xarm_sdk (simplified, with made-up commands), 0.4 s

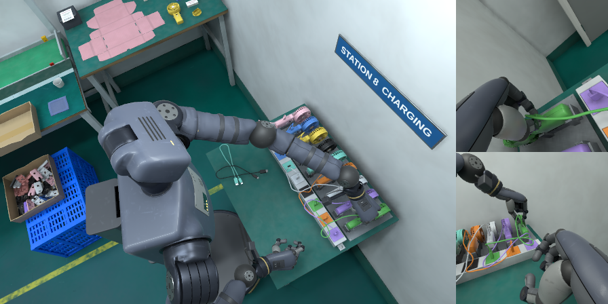R 358 -139 109, 49 59 -64, 86 -45 24, 11, tips 17 29 106, 18 66 108, 6 44 74, -10 40 66, -22 40 59. L 629 -128 99, 16 0 -99, -30 95 -5, 0, tips 15 -40 124, 16 -57 125, 6 -45 63, -11 -43 56, -22 -42 51. Base. Camera 234 -307 1224, -1 47 -88, 96 -25 -14
right.set_servo_cartesian([357.9, -138.5, 108.8, 159.3, -46.9, 77.9])
right.set_gripper_position(97)
right.move_thumb(17.2, 29.0, 105.9)
right.move_index(17.6, 66.1, 107.5)
right.move_middle(6.4, 43.8, 73.7)
right.move_ring(-9.7, 40.0, 65.8)
right.move_little(-21.7, 39.6, 59.2)
left.set_servo_cartesian([629.3, -127.6, 99.4, -177.3, 8.6, -162.4])
left.set_gripper_position(0)
left.move_thumb(14.9, -40.1, 124.2)
left.move_index(16.2, -57.1, 125.3)
left.move_middle(6.3, -45.4, 62.9)
left.move_ring(-10.6, -43.4, 55.6)
left.move_little(-21.9, -42.0, 50.6)
base.move(0.0, 0.0, 0.0)

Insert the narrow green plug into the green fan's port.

right.set_servo_cartesian([357.8, -138.5, 108.9, 159.3, -46.9, 78.0])
right.set_gripper_position(99)
right.move_thumb(17.1, 28.8, 105.9)
right.move_index(18.2, 65.9, 107.9)
right.move_middle(6.4, 43.8, 73.3)
right.move_ring(-9.7, 39.9, 65.7)
right.move_little(-21.6, 39.6, 59.3)
left.set_servo_cartesian([630.1, -127.8, 91.8, -177.3, 8.7, -162.4])
left.move_thumb(15.9, -51.1, 120.2)
left.move_index(17.9, -46.4, 121.4)
left.move_middle(6.3, -45.5, 63.0)
left.move_ring(-10.8, -43.7, 55.3)
left.move_little(-21.3, -41.6, 51.2)
